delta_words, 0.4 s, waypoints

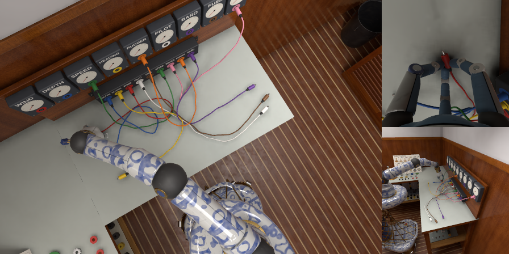R -384 1150 170, -16 96 22, 40 -14 91, 10, tips 0 -11 145, 15 9 146, -9 5 145. Base. Camera 2018, 0 98 18, 100 0 0

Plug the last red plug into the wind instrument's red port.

R left 29 down 1 near 48 ccw 6 close 10t500500500i492495496m505501498 B500500500
